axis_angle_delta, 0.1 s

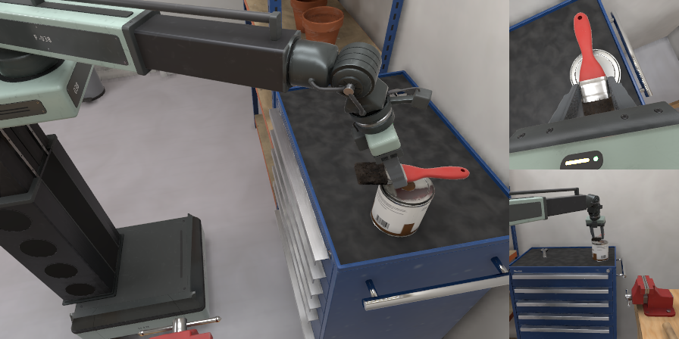R 824 -427 161, 42 -7 -90, -16 -99 0, 50. Camera 510 -859 685, 5 69 -73, 99 -15 -7

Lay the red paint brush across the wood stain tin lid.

position: 0.0 0.0 -0.3; rotation: 0.56 0.74 0.37 0.1; gripper: 4.0
